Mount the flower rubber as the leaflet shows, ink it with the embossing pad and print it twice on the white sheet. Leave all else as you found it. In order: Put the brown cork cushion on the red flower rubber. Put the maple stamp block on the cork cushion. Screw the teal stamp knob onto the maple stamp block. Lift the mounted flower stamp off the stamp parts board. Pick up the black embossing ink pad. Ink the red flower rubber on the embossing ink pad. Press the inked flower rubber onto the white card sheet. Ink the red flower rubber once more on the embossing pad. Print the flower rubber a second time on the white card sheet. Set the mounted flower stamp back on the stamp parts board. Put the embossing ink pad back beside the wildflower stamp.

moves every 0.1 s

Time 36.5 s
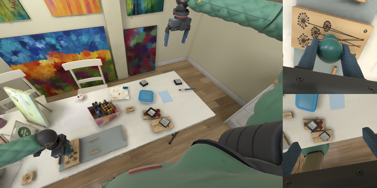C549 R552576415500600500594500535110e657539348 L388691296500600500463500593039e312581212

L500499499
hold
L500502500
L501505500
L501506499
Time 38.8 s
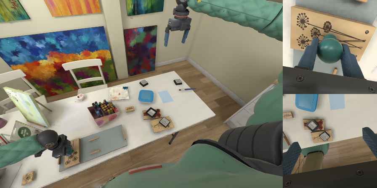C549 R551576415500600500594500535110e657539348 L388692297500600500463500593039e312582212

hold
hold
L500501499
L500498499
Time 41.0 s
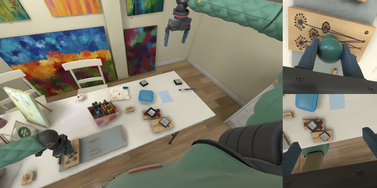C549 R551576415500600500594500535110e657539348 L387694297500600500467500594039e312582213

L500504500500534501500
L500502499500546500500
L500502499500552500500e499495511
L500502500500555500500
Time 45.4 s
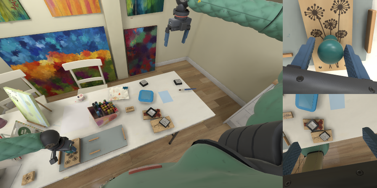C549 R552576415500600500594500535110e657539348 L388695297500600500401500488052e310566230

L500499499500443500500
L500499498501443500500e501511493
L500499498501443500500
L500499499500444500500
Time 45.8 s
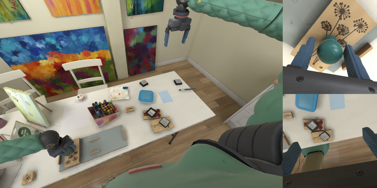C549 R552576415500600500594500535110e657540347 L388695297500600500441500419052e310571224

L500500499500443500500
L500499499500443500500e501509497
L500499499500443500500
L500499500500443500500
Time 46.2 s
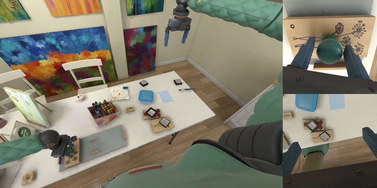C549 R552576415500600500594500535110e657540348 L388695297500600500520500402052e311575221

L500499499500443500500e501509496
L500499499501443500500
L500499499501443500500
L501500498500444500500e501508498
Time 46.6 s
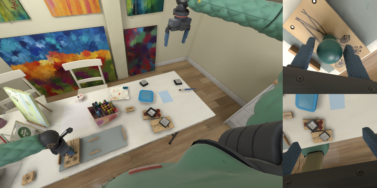C549 R552576415500600500594500535110e657539348 L388695297500600500586500448052e311579217

L500499499500442500500
L500499500500443500500
L500499499500443500500e502509498
L500499499500443500500
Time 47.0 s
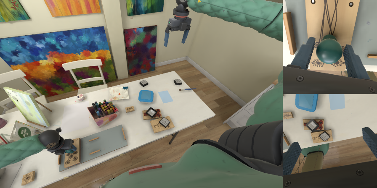C549 R552576415500600500594500535110e657539348 L388695297500600500596500529052e312582215

L500499499501444500500e501506498
L500500499501443500500
L500499499500443500500
L500499499500448500500
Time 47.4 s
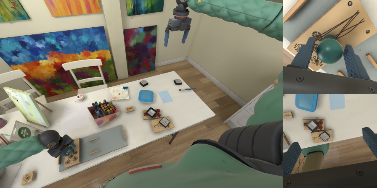C549 R552576415500600500594500535110e657540348 L388695297500600500544500590052e312585212

L500499499501468500500e501503502
L500499499501489500500
hold
L501499499500500500474
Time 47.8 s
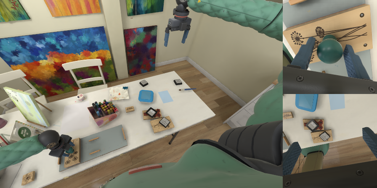C549 R552576415500600500594500535110e657540348 L388695297500600500517500599052e313585212

hold
hold
hold
L500500499500502500500
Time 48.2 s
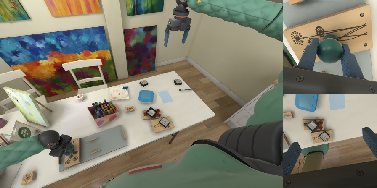C549 R552576415500600500594500535110e657540348 L388695297500600500517500599039e313585212

L500501499500509500500
L500502499500520500500
L500502499500535500500
L500502499500548500500
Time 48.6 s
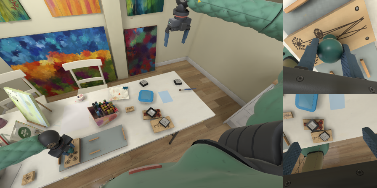C549 R551576415500600500594500535110e657540348 L388695297500600501543500591039e312585212

L500502499499555500500e499496512
L500502499499556500500
L500502499500556500500
L500502499500555500500e499495512
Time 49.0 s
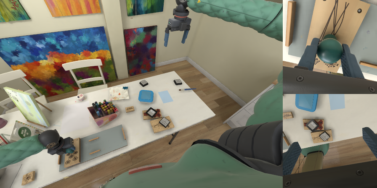C549 R551576415500600500594500535110e657540348 L388695297500600500594500533039e312582214

L500502499500555500500
L500502499500556500500
L501502499500556500500e499495512
L501502499500555500500
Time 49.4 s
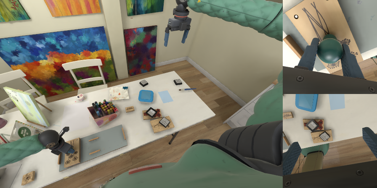C549 R551576415500600500594500535110e657539348 L387695297500600500590500455039e311579217

L501502499500555500500e499493514
L501502499500556500500
L501502499500556500500
L501502499501556500500e500494513
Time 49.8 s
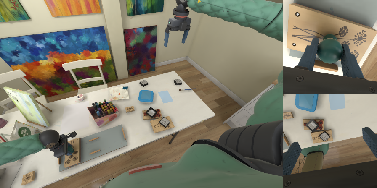C549 R551576415500600500594500535110e657540348 L387695297500600500532500405039e311576220

L501502499501556500500
L501502499500555500500
L501502499500555500500e500492517
L501502498500556500500
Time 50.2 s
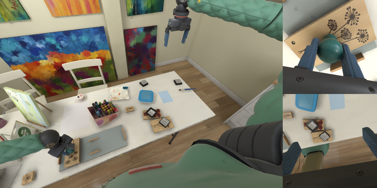C549 R552576415500600500594500535110e657540348 L387695297500600500454500411039e310572224

L501502498500555500500
L501502498500556500500e501490519
L501502498500555500500
L501502498500556500500
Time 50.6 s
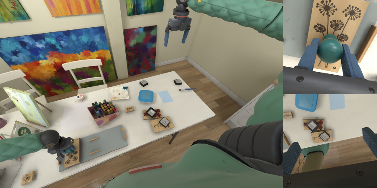C549 R552576415500600500594500535110e657539348 L388695297500600500404500471039e310567229

L501502498500556500500e502488522
L500502498500552500500
L500501498500531500500
L500501498500512500500
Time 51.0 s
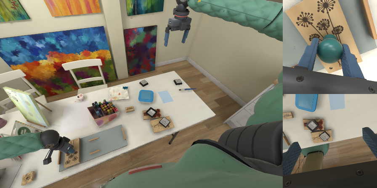C549 R552576415500600500594500535110e657539347 L388695297500600500407500536039e311562234

hold
hold
L500501498500500500513
hold
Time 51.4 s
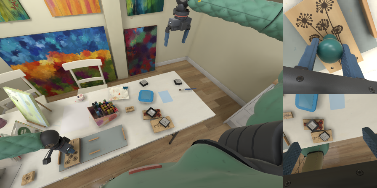C549 R552576415500600500594500535110e657539347 L388695297500600500407500537046e311562234

hold
hold
L500499499500499500500
L500498499500492500500e500511493
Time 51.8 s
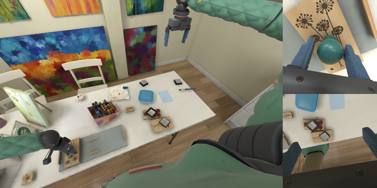C549 R552576415500600500594500535110e657539347 L388695297500600500407500536052e311562234

L500498499500483500500e499522480
L500498498501473500500
L500499498501466500500
L500499500501461500500
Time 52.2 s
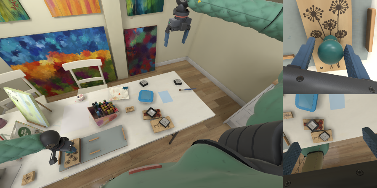C549 R552576415500600500594500535110e658540348 L388695297500600500400500495052e310570227

L500499500500455500500
L500499500500448500500
L500500499500446500500
L500500498500445500500
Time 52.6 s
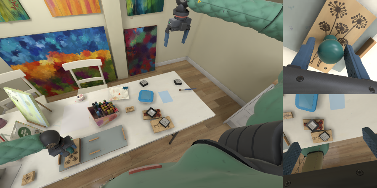C549 R552576415500600500594500535110e657540347 L388695297500600500430500428052e311574222

L500499498501445500500e501508496
L500499499501444500500
L500499500500444500500
L500499499500445500500
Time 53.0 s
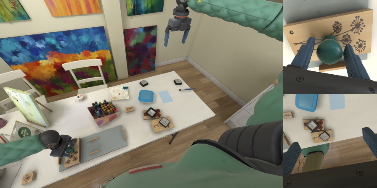C549 R552576415500600500594500535110e657540348 L388695297500600500504500400052e311578219

L500499499500445500500e501507498
L500499499500445500500
L500499499500444500500
L500500498500444500500
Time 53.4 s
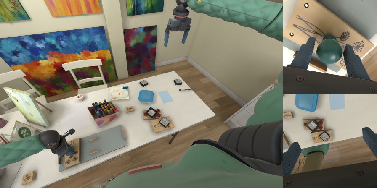C549 R552576415500600500594500535110e657540348 L388695297500600500574500433052e312581216

L500499499501444500500e501507497
L500499500501444500500
L500499499500445500500
L500499499500444500500e501507498
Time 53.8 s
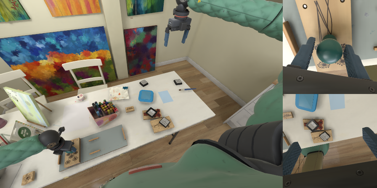C549 R552576415500600500594500535110e657539348 L388695297500600500600500507052e312584213

L500499499500444500500
L500499499500444500500
L500499499501444500500e502507499
L500499499501445500500
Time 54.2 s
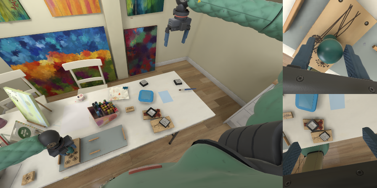C549 R552576415500600500594500535110e657540348 L388695297500600500563500577052e313586211

L501499499500444500500
L500499499500450500500
L500499499501469500500
hold
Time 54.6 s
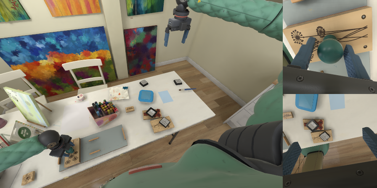C549 R552576415500600500594500535110e657539348 L388695297500600500511500599052e314589209

hold
L500499500500500500474
hold
hold
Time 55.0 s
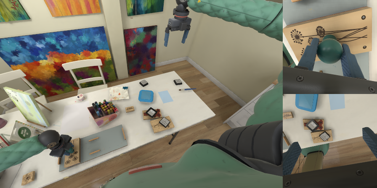C549 R551576415500600500594500535110e657539348 L388695297500600500510500599038e314589209

hold
L500500499500502500500
L500501499500509500500e499499507
L500502499500520500500
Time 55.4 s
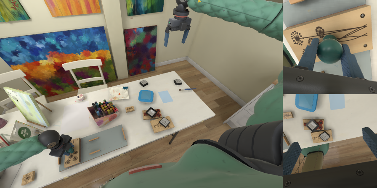C549 R551576415500600500594500535110e657539348 L388695297500600500519500598038e313588209

L500502499500535500500
L500502499500548500500
L500502499500554500500e499496510
L500502499500555500500
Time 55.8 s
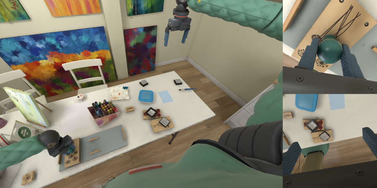C549 R551576415500600500594500535110e657540348 L388695298500600500576500565038e313586211

L500502499500556500500
L500502499500555500500e499496511
L500502499500556500500
L500502499500555500500
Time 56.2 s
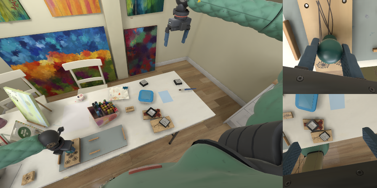C549 R551576415500600500594500535110e657539348 L388695297500600500600500491038e312583213

L500502499500555500500e499495511
L500502499500555501500
L501502499500556501500
L500502499500556500500e499495512
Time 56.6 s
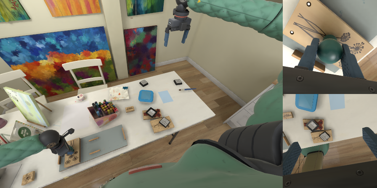C549 R551576415500600500594500535110e657539348 L388695297500600500563500423038e312581216

L500502499500555500500
L500502499500555500500
L500502499500555500500e500495513
L500502499500556500500
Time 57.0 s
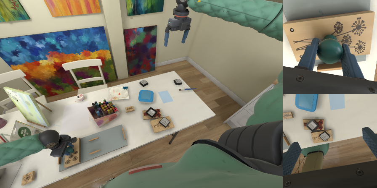C549 R551576415500600500594500535110e657540348 L388695298500600500490500401038e311578219

L501502499500555500500e500494515
L500502499500556500500
L500502499500556500500e499492514
L500502499501556500500
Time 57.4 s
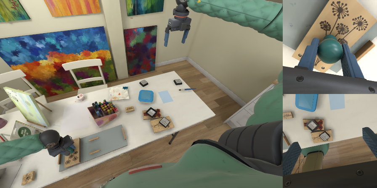C549 R551576415500600500594500535110e657539348 L388695297500600500422500438038e311574222

L500502499500555500500
L500501499500555500500e500491516
L500501499500555500500
L500501499500550500500
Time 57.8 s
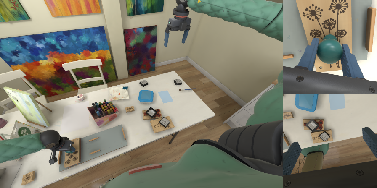C549 R551576415500600500594500535110e657539348 L388695297500600500401500511038e310570226

L500501499500532500500e501495513
hold
L500501498500502500500
hold
L500501498500501500514
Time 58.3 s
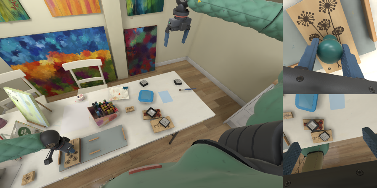C549 R552576415500600500594500535110e657540348 L388695297500600500404500529038e310569228

hold
hold
hold
L500499499501498500500
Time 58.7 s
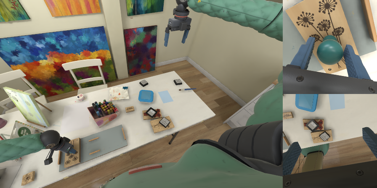C549 R552576415500600500594500535110e657539347 L388696297500600500405500530052e310569228

L501498499501491500500e501509496
L501498499500481500500
L500498499500465500500
L499498500500452500500
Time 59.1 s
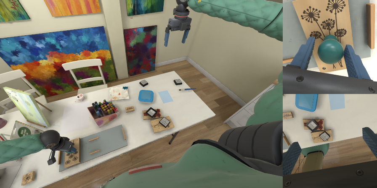C549 R552576415500600500594500535110e657539348 L388695297500600500400500502052e310572224

L500499499500446500500
L500500499500446500500
L500500499501444500500
L500499499501444500500
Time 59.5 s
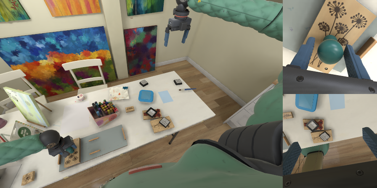C549 R552576415500600500594500535110e657539347 L388695297500600500429500430052e311577220

L500499499500446500500e501507499
L500499499500446500500
L500499500500444500500
L500499499500444500500
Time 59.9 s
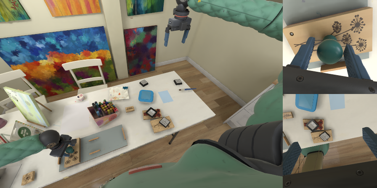C549 R552576415500600500594500535110e657539348 L388695297500600500500500400052e311580217

L500499499500445500500e502508499
L500499498500445500500
L500499499501445500500
L500499499501446500500e502507499
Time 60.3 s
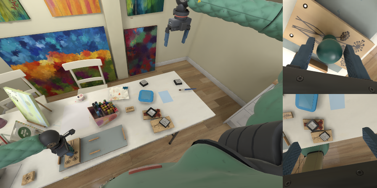C549 R552576415500600500594500535110e657539348 L388695297500600500572500431052e312583214

L500499499500445500500
L500499499500445500500
L500500499500445500500
L500499499500444500500e502508499
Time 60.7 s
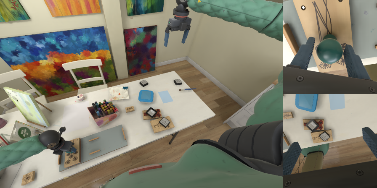C549 R552576415500600500594500535110e657540348 L388695297500600500600500502052e313586212

L500499499500444500500
L500499499501445500500
L501500499501445500500e502508499
L501499499500445500500
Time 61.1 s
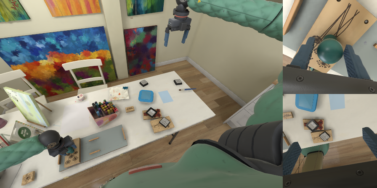C549 R552576415500600500594500535110e657539348 L388695297500600500567500574052e313588210

L500499499500445500500
L500499499501449500500e502506499
L500499499501470500500
hold
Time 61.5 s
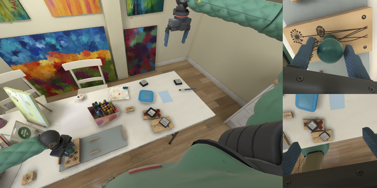C549 R551576415500600500594500535110e657540348 L388695297500600500508500600052e314590208

L500499499500498500500
L500499499500500500474
hold
hold
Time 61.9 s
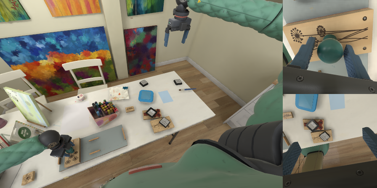C549 R552576415500600500594500535110e657540348 L388695297500600500507500600042e314590208

hold
hold
hold
L500499499500502500500
L500500499500509500500
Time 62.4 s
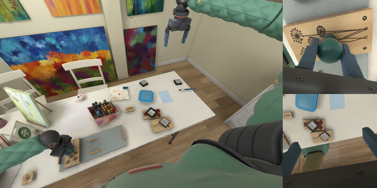C549 R551576415500600500594500535110e657540348 L388695297500600500509500600038e314590208

L500502499500519500500
L500502499500534500500
L500502499500547500500
L500502499500554500500e499497510
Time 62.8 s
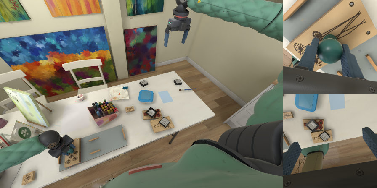C549 R551576415500600500594500535110e657540348 L388695297500600500558500581038e313589209

L500502499500555500500
L500502500500556500500
L500502500500555500500e499495513
L500502500500555500500
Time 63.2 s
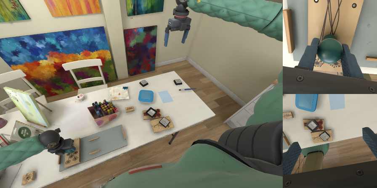C549 R551576415500600500594500535110e657540348 L388695297500600500599500516038e313586212

L500502500500555500500
L500502500500556500500
L501501500500554500500
L501501500500555500500e499495513
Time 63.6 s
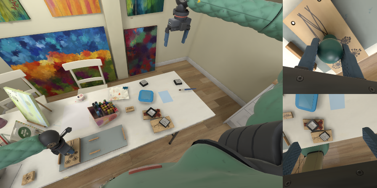C549 R551576415500600500594500535110e657540348 L388695297500600500581500441038e312584214

L501502499500555500500
L501502499500556500500
L501502499500554500500e499495511
L501501499500556500500
